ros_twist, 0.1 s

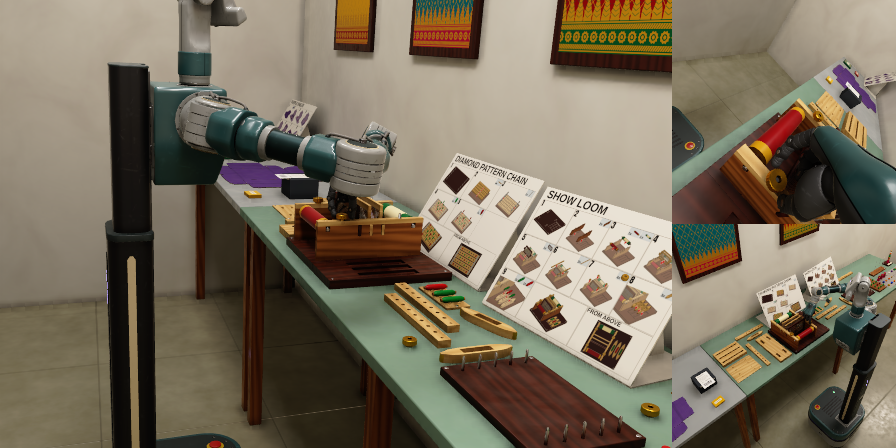R 417 -33 943, 0 0 -100, -25 97 0, 12, tips 2 29 124, 29 66 125, 7 44 69, -10 41 63, -22 40 56. Base. Camera -181 -1612 1348, 33 91 -25, 94 -33 5

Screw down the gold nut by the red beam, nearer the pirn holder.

twist: {linear: {x: 0.000, y: 0.000, z: 0.000}, angular: {x: 0.00, y: 0.00, z: 0.00}}
gripper: {position: 0.000}
thumb: {thumb_x: 0.043, thumb_y: 0.036, thumb_z: 0.001}
index: {index_x: -0.029, index_y: -0.036, index_z: -0.010}
middle: {middle_x: 0.000, middle_y: 0.000, middle_z: 0.000}
ring: {ring_x: 0.000, ring_y: 0.000, ring_z: 0.000}
little: {little_x: 0.000, little_y: 0.000, little_z: 0.000}
cmd_vel: {linear: {x: 0.000, y: 0.000}, angular: {z: 0.00}}
